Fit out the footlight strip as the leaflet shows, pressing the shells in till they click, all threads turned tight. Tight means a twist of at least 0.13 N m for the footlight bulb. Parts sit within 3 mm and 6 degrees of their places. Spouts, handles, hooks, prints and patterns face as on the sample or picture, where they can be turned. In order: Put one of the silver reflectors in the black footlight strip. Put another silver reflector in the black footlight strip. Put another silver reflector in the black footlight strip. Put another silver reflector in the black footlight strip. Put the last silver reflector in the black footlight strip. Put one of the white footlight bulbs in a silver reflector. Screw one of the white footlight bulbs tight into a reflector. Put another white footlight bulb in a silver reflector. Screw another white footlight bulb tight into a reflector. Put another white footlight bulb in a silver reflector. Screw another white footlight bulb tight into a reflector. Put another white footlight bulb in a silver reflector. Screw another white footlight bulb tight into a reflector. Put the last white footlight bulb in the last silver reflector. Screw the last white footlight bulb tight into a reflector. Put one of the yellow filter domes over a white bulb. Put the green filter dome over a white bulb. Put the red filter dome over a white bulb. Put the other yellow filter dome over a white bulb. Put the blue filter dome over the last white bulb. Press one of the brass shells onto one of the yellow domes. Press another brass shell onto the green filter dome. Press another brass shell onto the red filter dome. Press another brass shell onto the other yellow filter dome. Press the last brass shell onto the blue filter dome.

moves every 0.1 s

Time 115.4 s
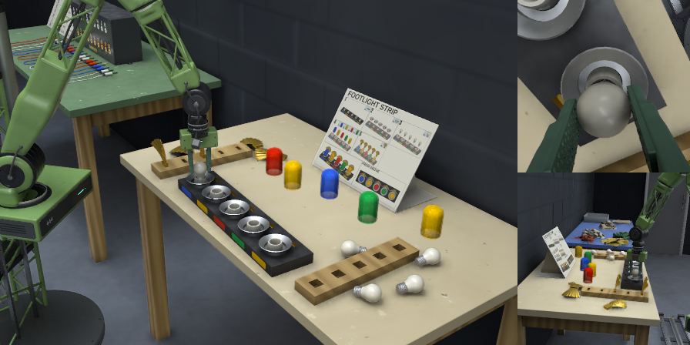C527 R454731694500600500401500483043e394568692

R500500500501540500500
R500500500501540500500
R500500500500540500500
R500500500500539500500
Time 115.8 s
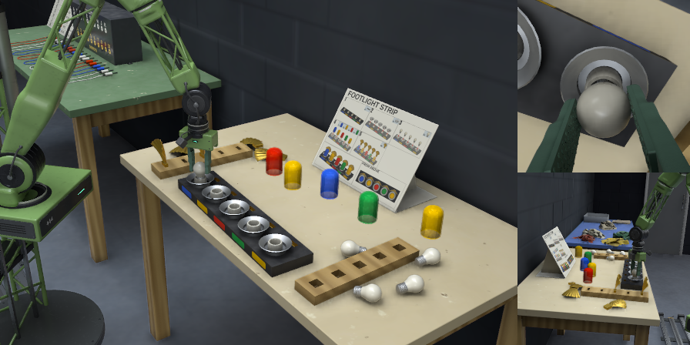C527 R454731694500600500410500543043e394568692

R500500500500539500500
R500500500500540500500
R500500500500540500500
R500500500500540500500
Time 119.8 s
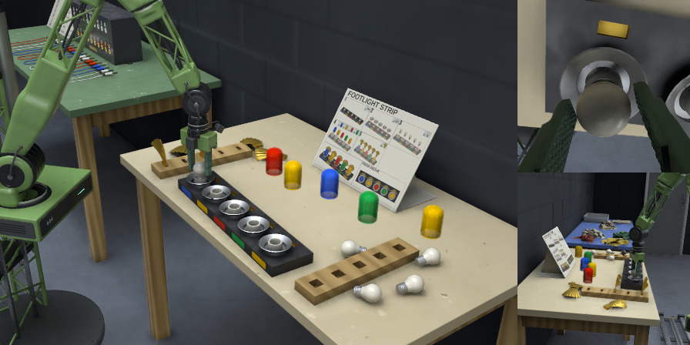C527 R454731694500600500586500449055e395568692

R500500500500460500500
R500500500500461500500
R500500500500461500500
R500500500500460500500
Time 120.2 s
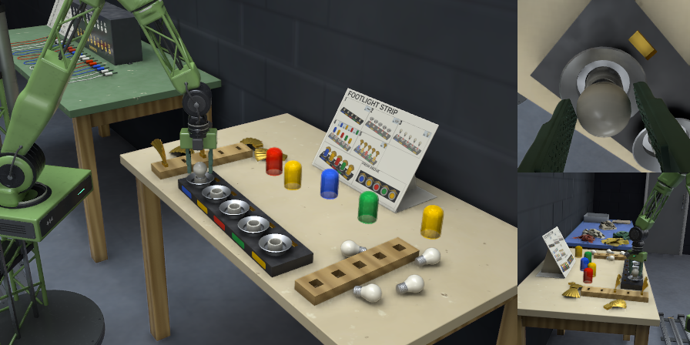C527 R454731694500600500600500499055e395568692

R500500500500460500500
R500500500500469500500
R500500500500485500500
hold
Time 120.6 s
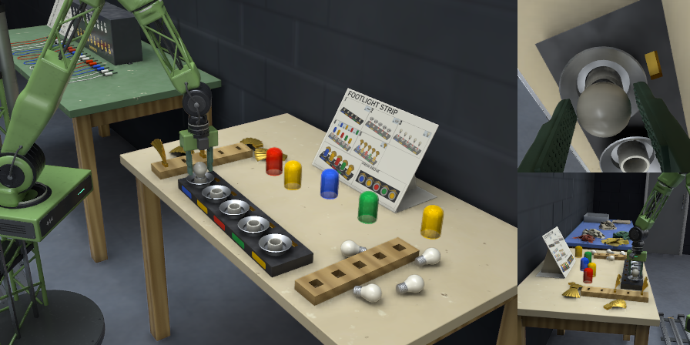C527 R454731694500600500591500542055e395568692

hold
R500500500500501499486
hold
R500500500500500500500
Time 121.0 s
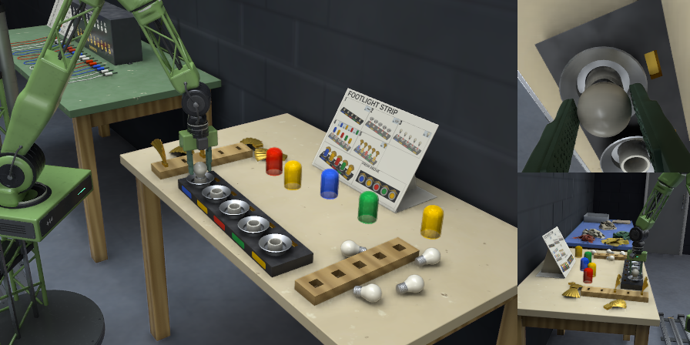C527 R454731694501600500591500541044e394568692

R500500500
R499500500500503500500
R499500500500517500500
R500500500500532500500
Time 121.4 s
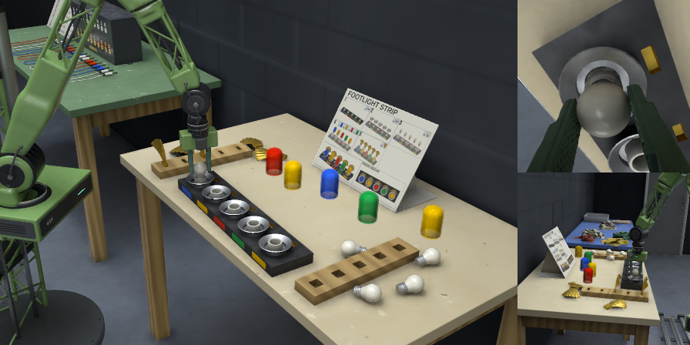C527 R454731694501600500595500531043e394568692

R500500500500539501500
R500500500500540500500
R499500500500540500497
R499500500500540500500
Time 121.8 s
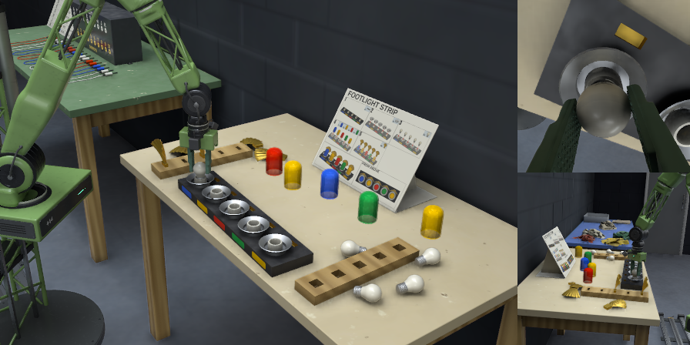C527 R454731694500600500594500465043e395568692

R499500500500540500500
R500500500501540500500
R499500500500540500500
R499500500500540500500
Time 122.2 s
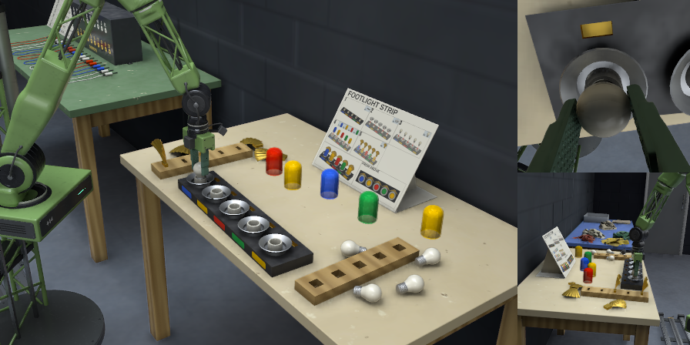C527 R454731694500600500563500422043e395568692

R499500500500540500500
R499500500500540500500
R499500500500540501500
R499500500500540501500
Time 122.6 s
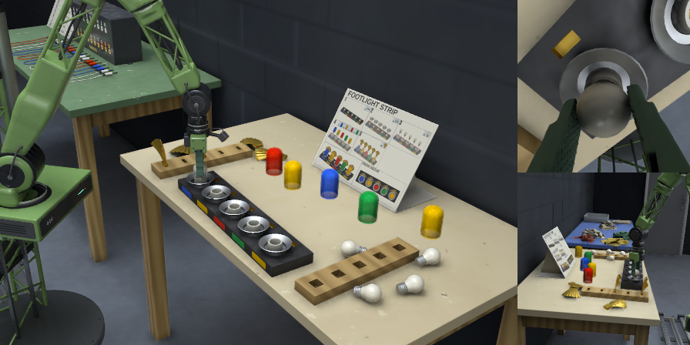C527 R454731694500600500499500400043e395568692

R499500500500540500500
R500500500500540500500
R499500500500540500500
R499500500500540500500
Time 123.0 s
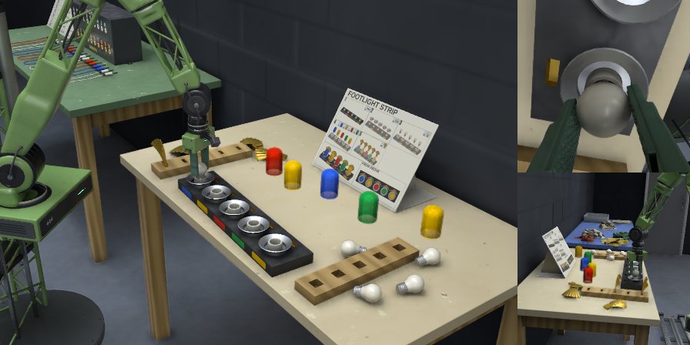C527 R454731694500600500442500419043e395568692

R499500500501540500500
R500500500501540500500
R500500500500540500500
R500500500500540500500
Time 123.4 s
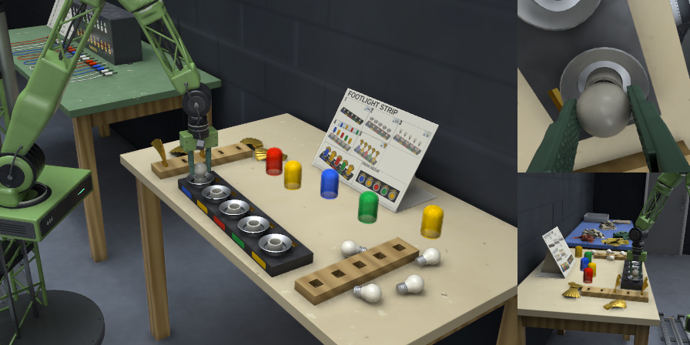C527 R454731694500600500408500460043e395568692

R499500500500540500500
R499500500500540500500
R500500500500539500500
R500500500500539500500
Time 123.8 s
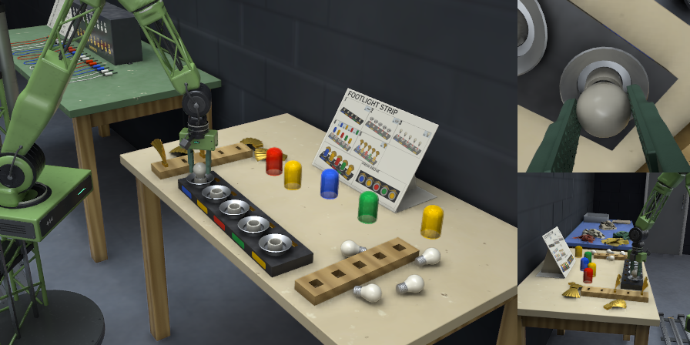C527 R454731694500600500404500527043e395568692

R500499500500540500500
R500499500500540500500
R500499500500540500500
R500499500500540500500
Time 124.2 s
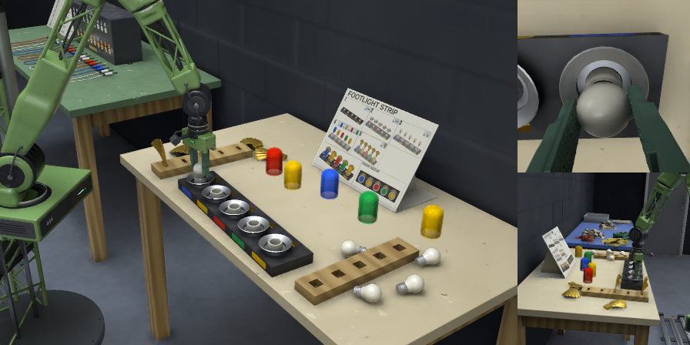C527 R454731694500600500436500577043e395568692

R500499500500540500500
R500500500500539500500
R500500500500526500500
hold
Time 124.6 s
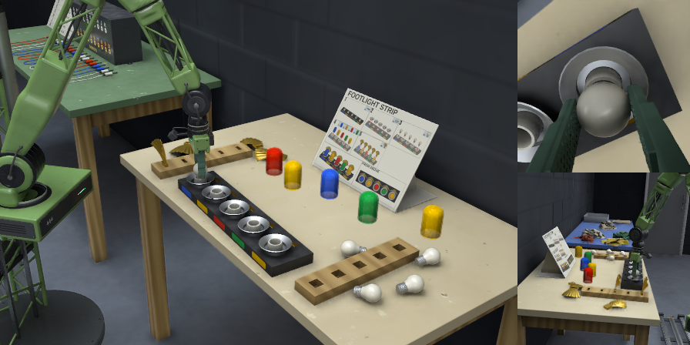C527 R454731694500600500474500597043e395568692

hold
hold
R500500500500501500514
hold
hold
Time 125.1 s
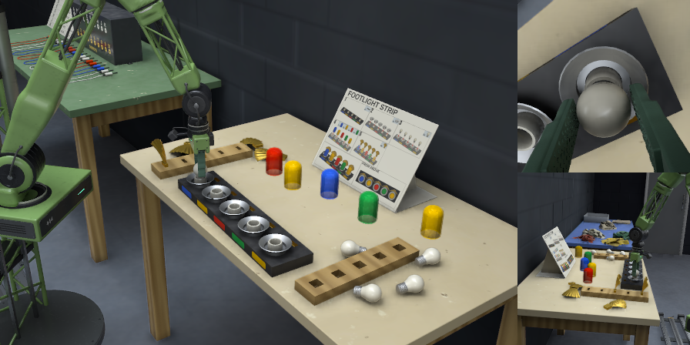C527 R454731694500600500475500597053e395568692

hold
hold
hold
R500488500
R500476500
